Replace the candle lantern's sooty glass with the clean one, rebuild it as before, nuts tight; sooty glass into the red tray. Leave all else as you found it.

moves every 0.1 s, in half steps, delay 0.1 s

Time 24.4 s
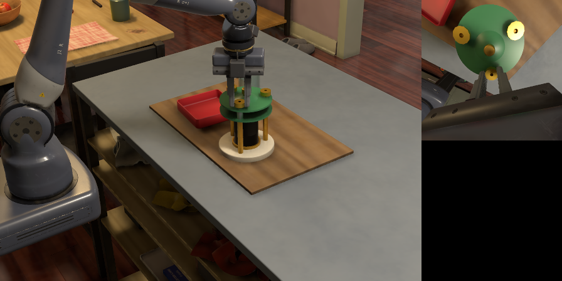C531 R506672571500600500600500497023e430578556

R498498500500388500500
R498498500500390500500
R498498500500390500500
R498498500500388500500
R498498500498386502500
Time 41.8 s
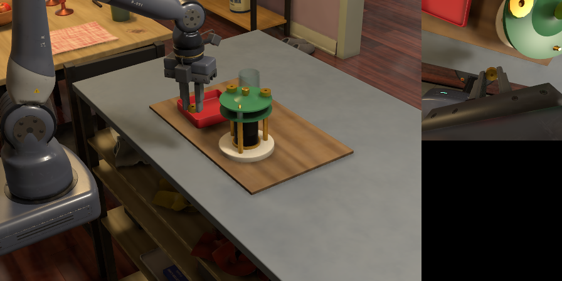C531 R478678578500600500588500453023e412572556

R486544502500536500500
R488544502502536500500
R490544501502536500500
R490546501500536500500
R494546501500536500500
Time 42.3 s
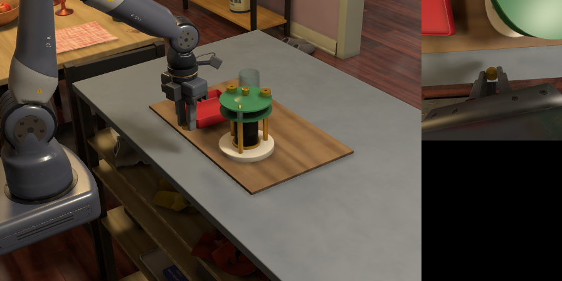C531 R474691579500600500567500425023e417574558

R496546501500536500500
R498544500500536500500
R498544500500534498500
R498538500500520498500
R498530500500508500500
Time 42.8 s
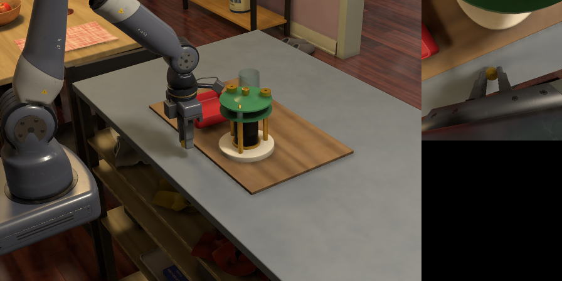C531 R473702580500600500541500409023e425577562

R500516498
hold
hold
hold
R500500500
R500504500
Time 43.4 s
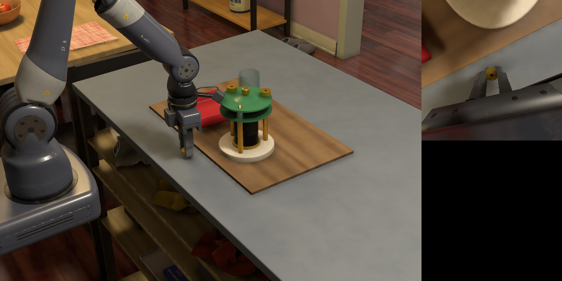C531 R473708580500600499535500406023e429579563

R500506500
R500508498502500500500
R498508498
R500500498
R498500498498500500500
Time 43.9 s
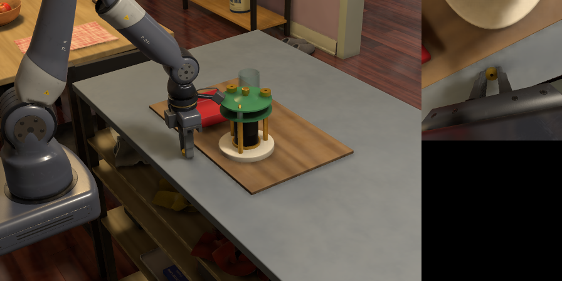C531 R473708580500600500535500406023e429579563

hold
hold
R500500500
hold
R500500500502500500513
hold
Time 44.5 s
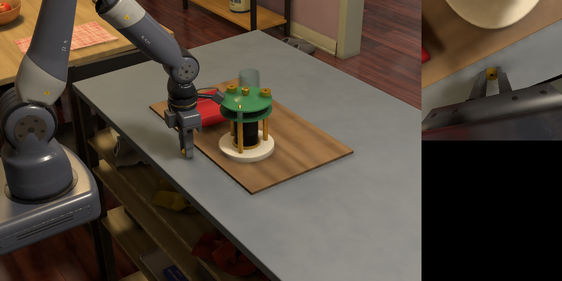C531 R473708580500600500535500406023e429579564

hold
hold
R498492498500502500500
R498472498500508500500
R500458498500516500500
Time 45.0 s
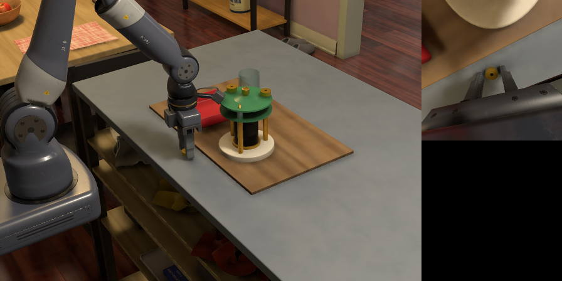C531 R473707580500600500534500406036e429579563

R502456500500526500500
R504458501500534500500
R504458501500538500500
R504458501500538500500
R508458501500538500500
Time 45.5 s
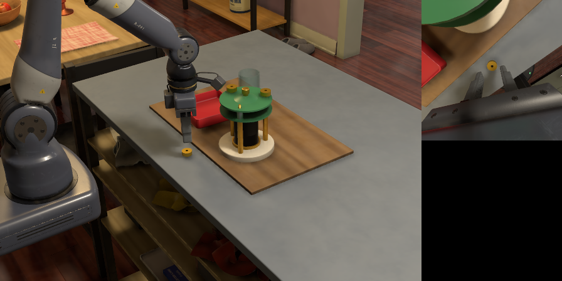C531 R474696580500600500506500400036e420575560

R510460502500538500500
R511462504500538500500
R513462504500536500500
R515462504500536500500
R517464506500538500500
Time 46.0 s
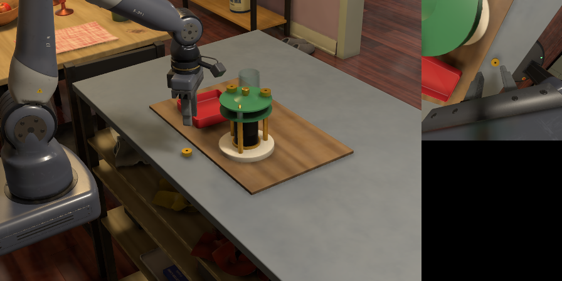C531 R477685581500600500471500404036e415573558

R519464507500538500500
R519466507500538500500
R522468509500538500500
R524468509500536500500
R526470510500536500500
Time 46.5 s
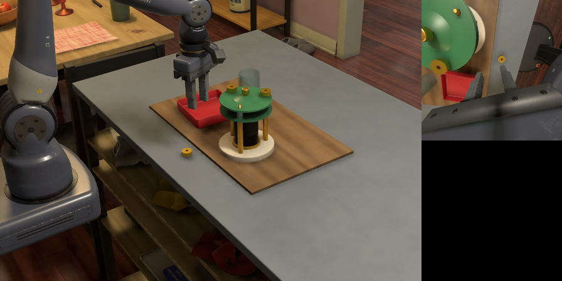C531 R482676584500600500439500421036e415573558

R528472510500538500500
R530474510500538498500
R530476510500538498500
R530476512500538500500
R532478513500536500500
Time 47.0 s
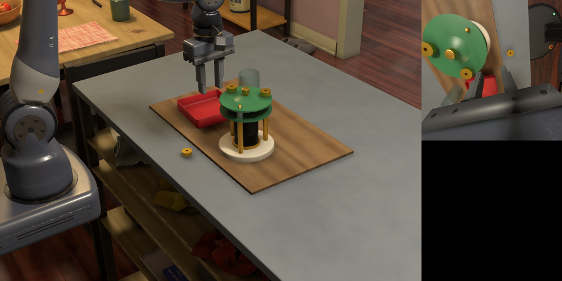C531 R490668587500600500415500447036e418574559

R532482513500536500500
R534486513500538500500
R536488513500538500500
R532496511500532498500
R521508507502522498500
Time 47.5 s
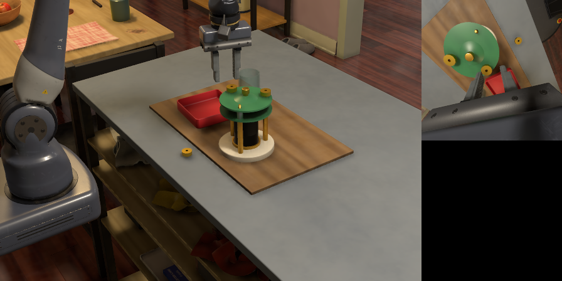C531 R500664591499600499402499480036e425577562

R509514503502512500500
R502510500500506500500
hold
hold
hold
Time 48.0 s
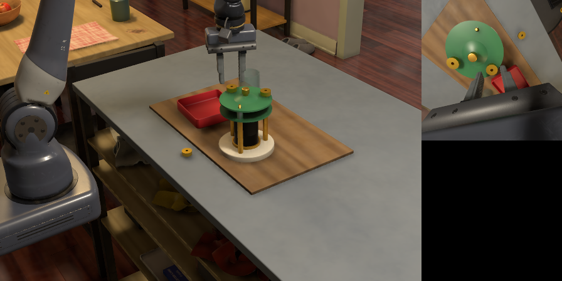C531 R502667592500600500401500488036e428579563

R498512498
R498526498
R500526500
R500518500
R498510498
hold
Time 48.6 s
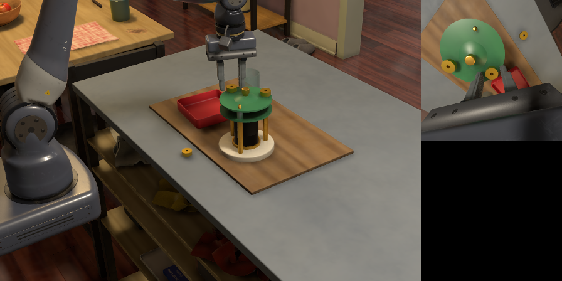C531 R502672592500600500401500488036e430579564

hold
hold
R500500500500498500464
hold
R500498498
hold
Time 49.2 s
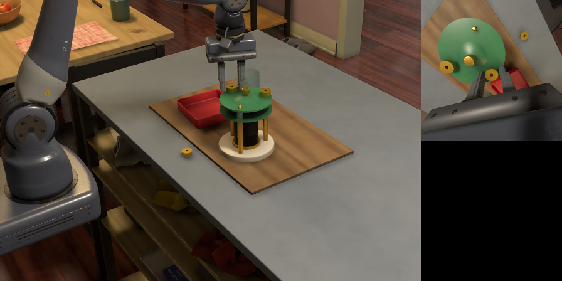C531 R502672592500600500401500487027e430580564

hold
hold
R500498498500478500500
R500498498500436500500
R500498498500406500500
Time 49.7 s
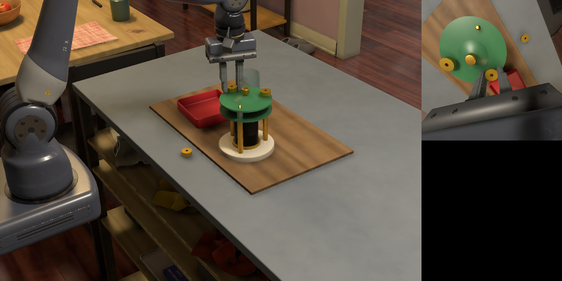C531 R502672592500600500403500474024e430580564

R498498498500398500500
R498498498500396500500
R498498498500394502500
R498498498500394502500
R498498498500396502500
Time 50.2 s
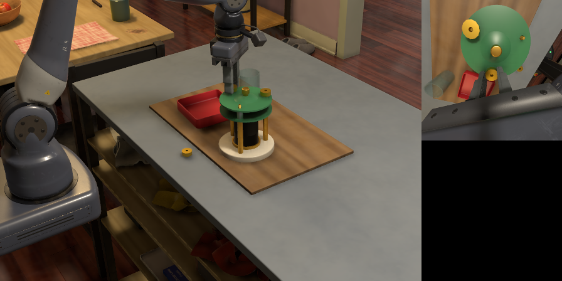C531 R502672592500600500466500406023e429579564

R500498498500396500500
R500498498498394500500
R500498498498394500500
R498498498500394500500
R498498498500394500500
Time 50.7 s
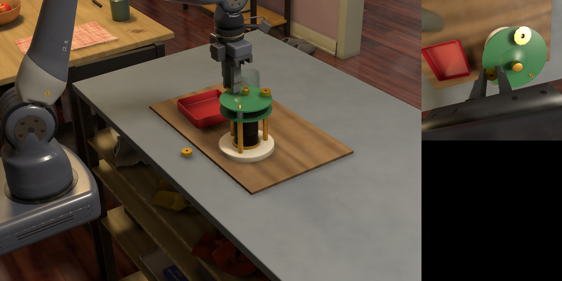C531 R502672592500600500560500420023e430579564

R498498498498396500500
R498498498498396500500
R498498498498396500500
R498498498500394500500
R498498498500394500500
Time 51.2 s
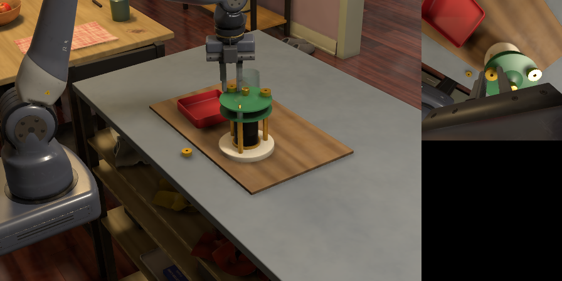C531 R502672592500600500600500495023e429579564

R498498498498396500500
R498498498498396502500
R498498498500394502500
R498498498500394502500
R498498498500394500500
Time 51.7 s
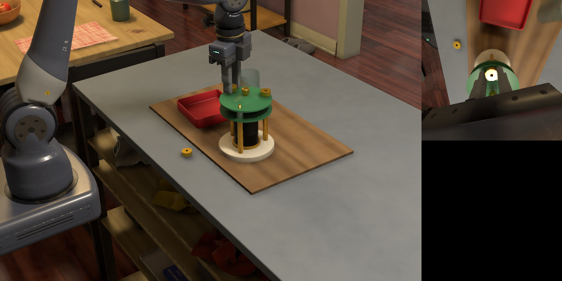C531 R502672592500600500551500586023e429579564

R498498498500396500500
R498498498500420500500
R498498498500460500500
hold
hold
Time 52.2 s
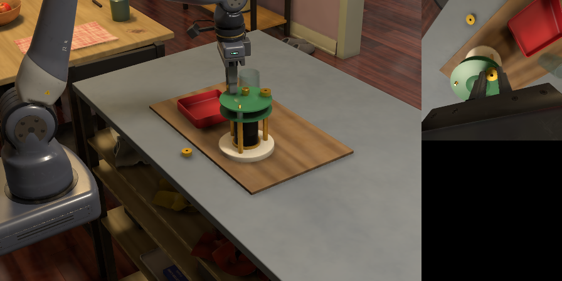C531 R502672592500600500487500599023e429579564

R498498498498500500510
R498498498498500500509
R500498500500500500500
R500498500
R500498498500508500500
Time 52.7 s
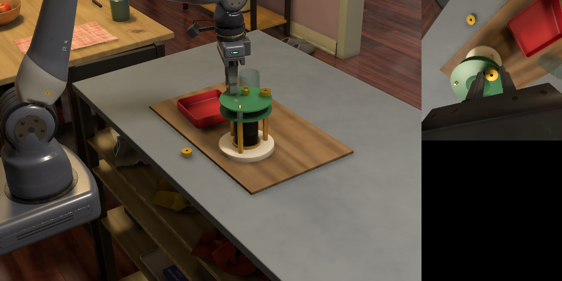C531 R502672592500600500487500599032e429579564

R498498498500546500500
R500500498500588500500
R500500498500608500500
R500498498500612498500
R498498500500612498500
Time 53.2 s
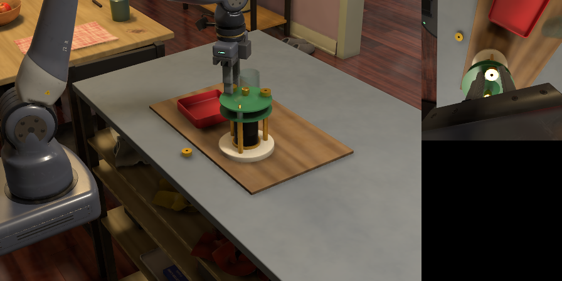C531 R502672591500600500540500592032e430580564

R498500500502612500500
R500500498502612500500
R500498498500612500500
R498498498500612500500
R498500498500612500500
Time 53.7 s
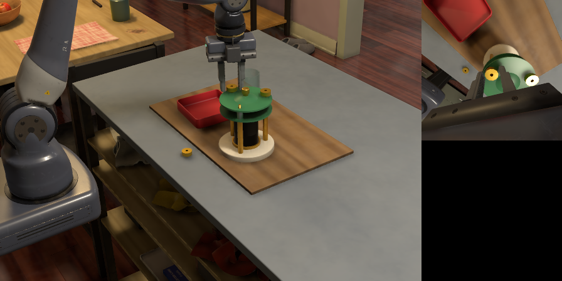C531 R502672592500600500600500500032e430579564

R500500498500612500500
R500498500500612500500
R500498500500612498500
R498498498500612498500
R498500498500612500500
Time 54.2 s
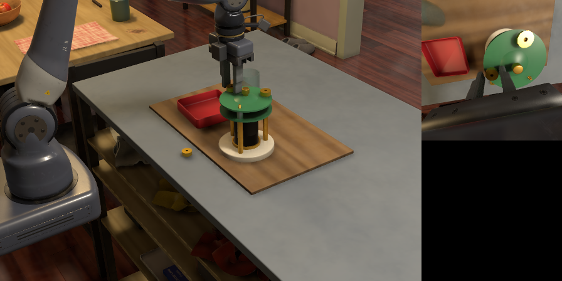C531 R502672592500600500550500413032e430579564

R500500498500612500500
R500500498500612500500
R498498498502610498500
R498498500502612498500
R500498500500614500500
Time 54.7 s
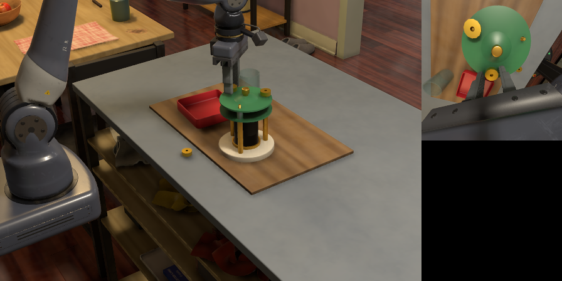C531 R502672591500600500450500413032e429579564

R500500498500612500500
R500500498500610498500
R498498498500612498500
R498498500500612500500
R498498498502612500500
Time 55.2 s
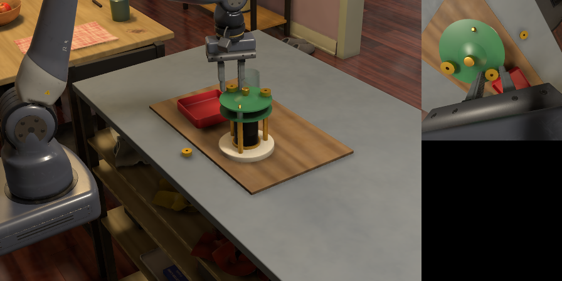C531 R502672592500600500400500500032e429579564

R500500498502604498500
R500500498500566500500
hold
R500498500500504500500
hold
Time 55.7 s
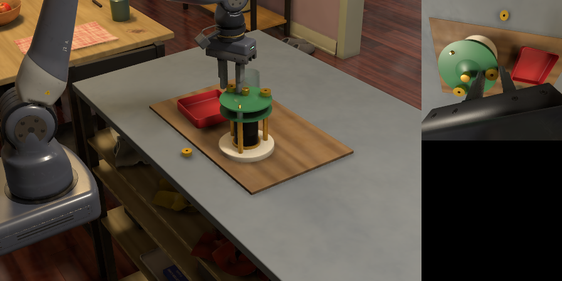C531 R502672592499600500418500557032e430580564

R498498498
R498500498500498500468
hold
hold
hold
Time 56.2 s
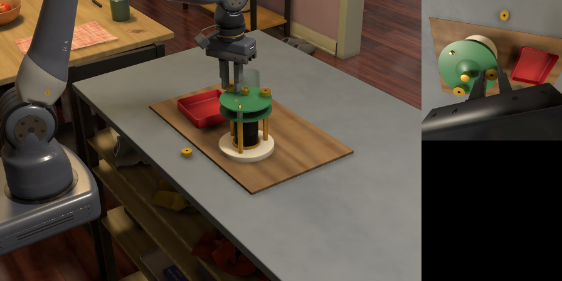C531 R502672591500600500418500557024e430579564

R500498498500492500500
R500498498500454500500
R500498498500412500500
R498498500500392500500
R498498500500390500500
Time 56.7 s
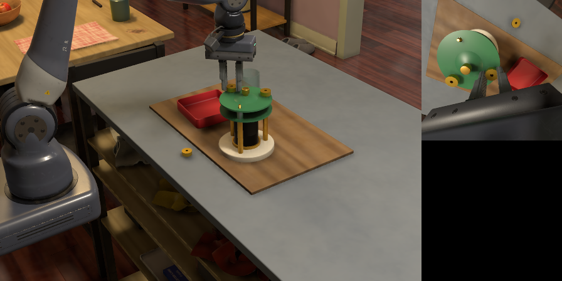C531 R502672591500600500403500526023e430579564

R498498500500390500500
R498498498500388500500
R498498498500388502500
R498498498498390502500
R498500498498388500500
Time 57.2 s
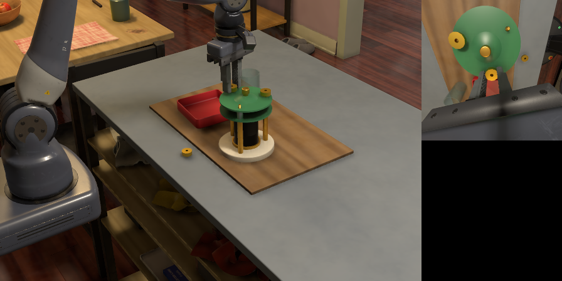C531 R502672592500600500436500423023e429579564

R498500498498388500500
R498500498498388502500
R498500498498388502500
R498500498498388500500
R498500498500388500500
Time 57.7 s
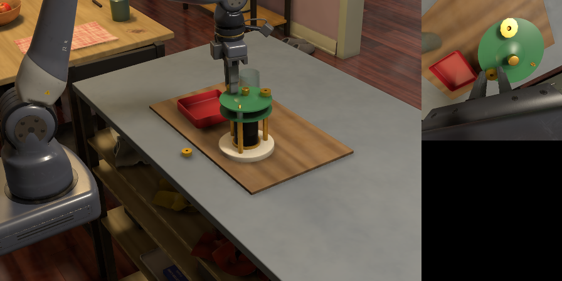C531 R502672592500600500525500403023e429579564

R498500498498388500500
R498500498498388500500
R498500498498388500500
R498500498500388502500
R498500498498388502500
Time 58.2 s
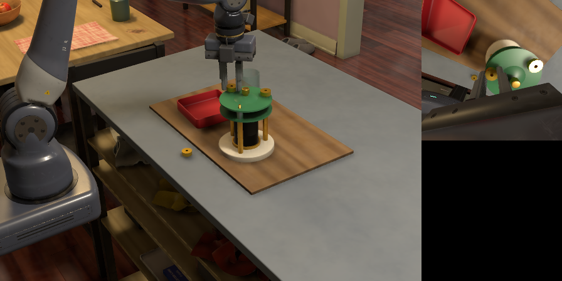C531 R502672592500600500599500484023e429579564

R498500498498388500500
R498500498500388500500
R500500498500388502500
R500500498500388502500
R500500498500388500500
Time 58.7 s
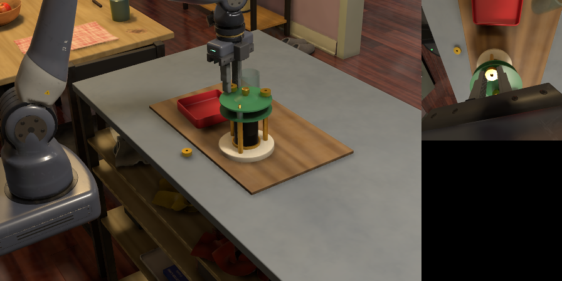C531 R502672592500600500571500570023e429579564

R500500498500390500500
R500500498500396500500
R498500498500434500500
hold
R498500498500496500500
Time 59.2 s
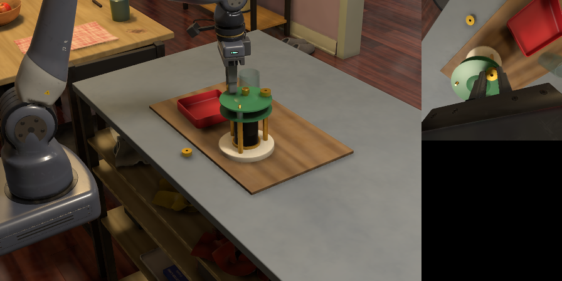C531 R502672592500600500489500599023e429579564

hold
R500500498500500500510
R500500498500500500509
hold
hold
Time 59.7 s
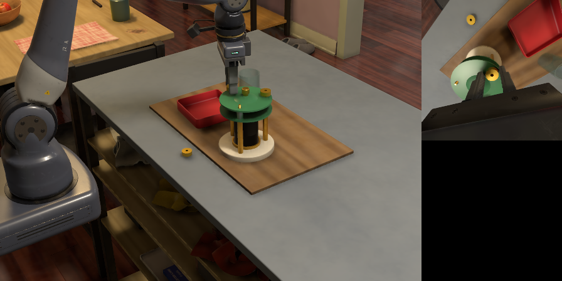C531 R502672591500600500487500599032e429579564

R498498500500508500500
R498498500500546500500
R500500500500588500500
R500500498500608500500
R500500498500612498500
R498498498500614498500
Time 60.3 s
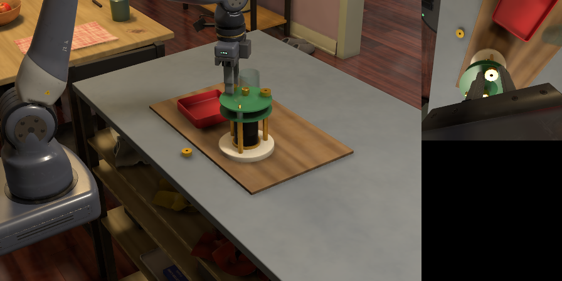C531 R502672592500600500540500592032e430579564

R498498498500612500500
R500498498500612500500
R500500500500612500500
R498500500500610500500
R498498498500612500500
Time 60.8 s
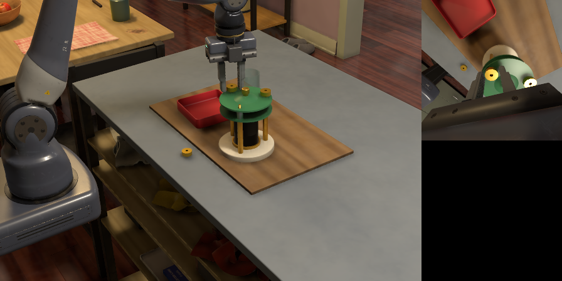C531 R502672591500600500598500520032e430579564

R500498498500612498500
R500500498500612498500
R498500498502612500500
R498498498502610500500
R500498498500610500500
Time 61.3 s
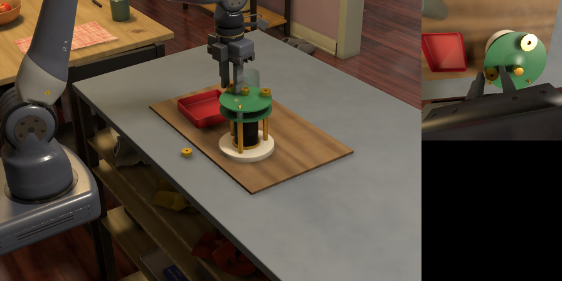C531 R502672592500600500566500425032e429579564

R500500500500612500500
R500500500500612498500
R498498498500612498500
R498498498500614500500
R500500498500612500500
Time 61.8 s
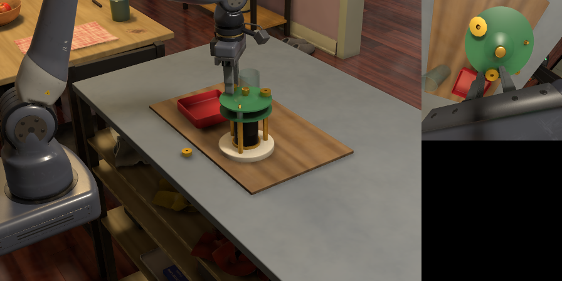C531 R502672592500600500460500408032e429579564

R500500498500612498500
R498498498502612498500
R498498500502612500500
R500498500500612500500
R500500498500612500500
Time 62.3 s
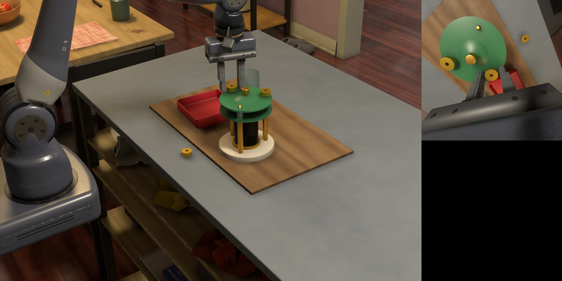C531 R502672592500600500401500489032e429579564

R498500498500604498500
R500498498500564498500
R500498500500524500500
hold
hold
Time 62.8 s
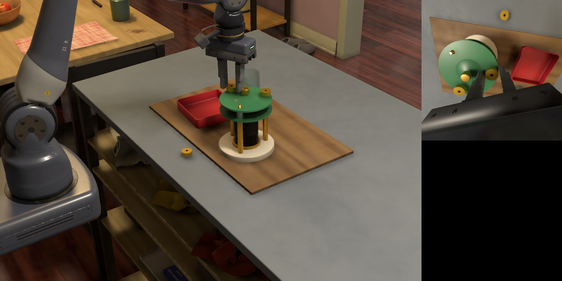C531 R502672592500600500418500557032e430579564

R498500498500498500468
hold
hold
hold
R500498498500494500500
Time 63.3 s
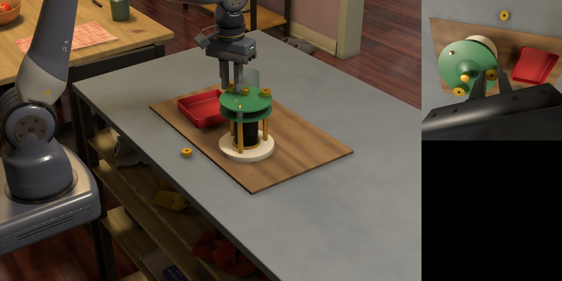C531 R502672591500600500418500557024e430579564

R500498498500458500500
R500498498500418500500
R498498500500400500500
R498498500500396500500
R498498500500396500500
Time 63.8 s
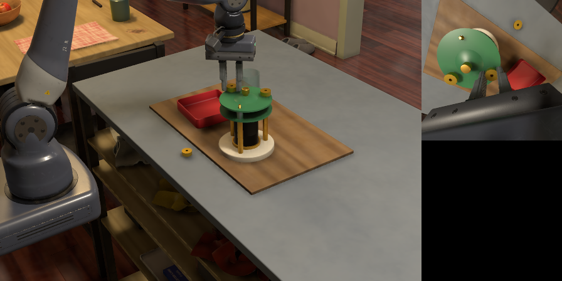C531 R502672591500600500401500510023e429579564

R498498498500396502500
R498498498500396502500
R498498498500396502500
R498498498498396502500
R498498498498396502500
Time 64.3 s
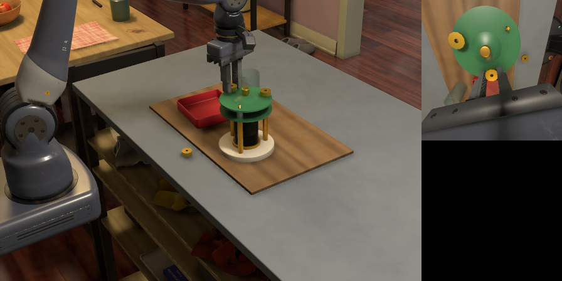C531 R502672592500600500436500423023e429579564

R498498498498396502500
R498498498500396500500
R498498498500398500500
R498498498498396500500
R498498498498396500500
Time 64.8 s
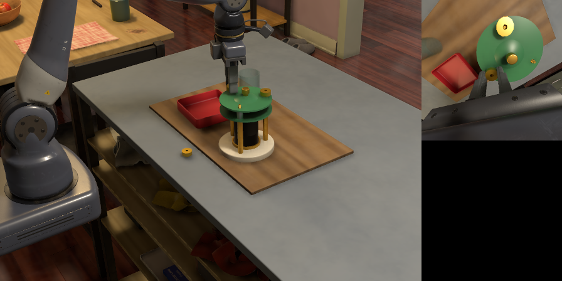C531 R502672592500600500517500402023e429579564

R498498498498396500500
R498498498498396500500
R498498498498396500500
R498496498498396500500
R498496498498396500500
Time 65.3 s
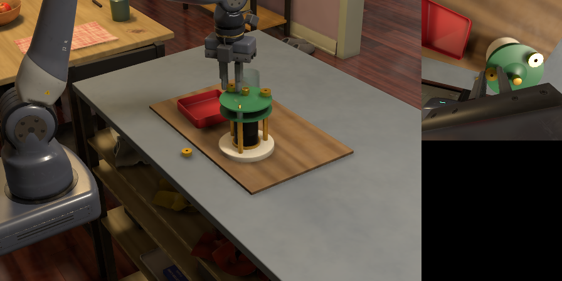C531 R502672592500600501595500468023e429579564

R498496498498396500500
R498496498498396500500
R500496498500394500500
R500496498500396502500
R500496498498396502500
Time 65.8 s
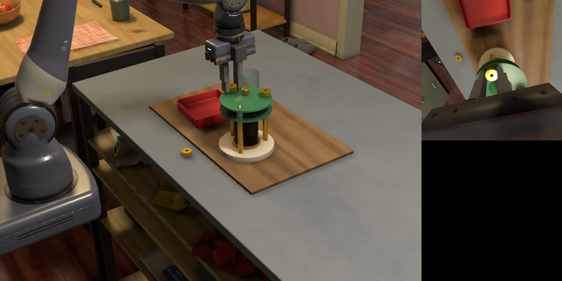C531 R502672592500600500580500560023e429579564

R500496498500396500500
R498496498500396500500
R498496498500404500500
R498496498500440500500
R500496498500478500500
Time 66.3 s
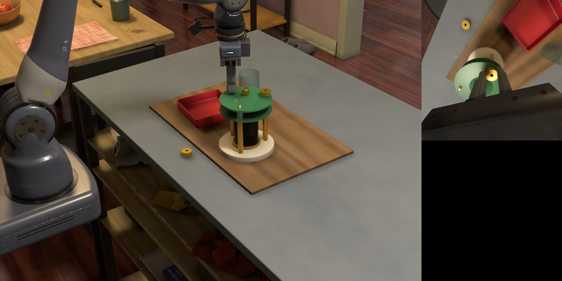C531 R502672592500600500505500600023e429579564

hold
hold
R500496498500500500510
R500496498500500500509
R498498498
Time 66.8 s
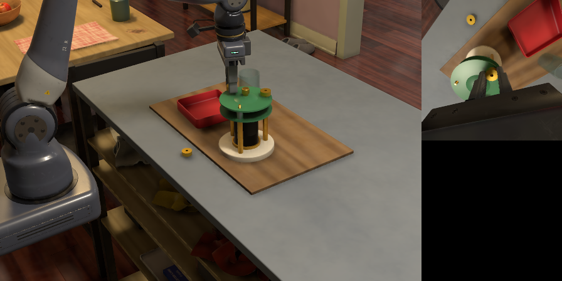C531 R502672592500600500487500599024e429579564

hold
R498500500500508500500
R498500500500546500500
R498500498500588500500
R500500498500608500500
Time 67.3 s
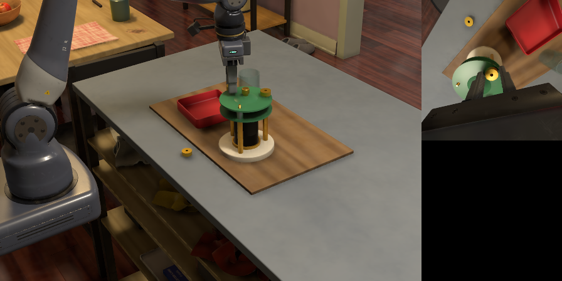C531 R502671592500600500502500600032e429579564

R500500498500612498500
R500500498500612498500
R498498498500612500500
R498498500500612500500
R500498500500612500500
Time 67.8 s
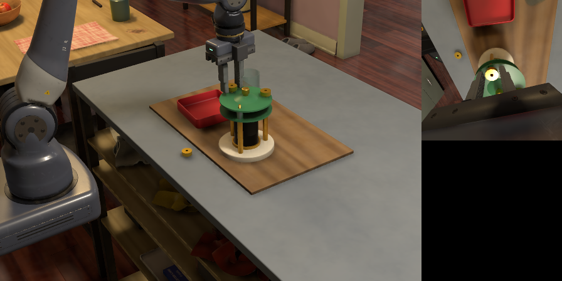C531 R502672591500600500581500559032e429579564

R500500498500610498500
R500500498500612498500
R498498498502612500500
R498498498502612500500
R498498498500610500500
